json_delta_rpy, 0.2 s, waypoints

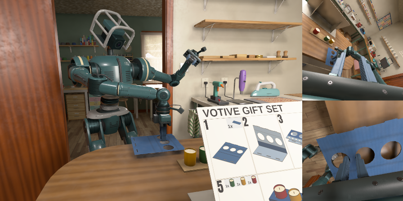R 539 15 30, 0 0 -100, 91 -42 0, 17. L 418 331 396, 59 -78 -21, -49 -55 68, 34. Base. Camera 1169 -511 362, -79 58 -18, 59 81 -1

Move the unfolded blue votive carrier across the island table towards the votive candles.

{"right": {"position": {"x": 0.0, "y": 0.0, "z": -7.5}, "grip": 0.12}, "left": {"position": {"x": 3.8, "y": 2.6, "z": -5.5}, "rotation": {"roll": -2.5, "pitch": -0.4, "yaw": 0.8}}, "base": {"forward": 0.1, "left": -0.3, "turn_left": 0.0}}
